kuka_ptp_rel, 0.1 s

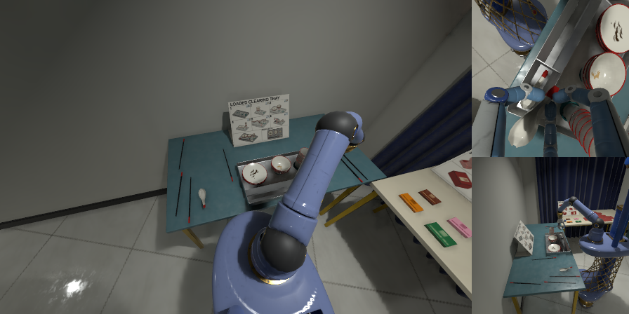R joints 41 53 -24 81 32 74 -78, 365 -358 910, -1 40 -92, 100 5 1, 12, tips 0 -18 132, 11 6 132, -11 6 132. Torso joints 583. Base. Camera 13 134 1602, 61 -14 -78, -23 -97 0

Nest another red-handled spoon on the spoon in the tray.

PTP_REL {A1 -0.07, A2 -0.01, A3 0.00, A4 0.02, A5 0.00, A6 -0.03, A7 0.07}
GRIP(8.4)
SET_base({forward -2.6, left 6.8, turn_left -0.07})
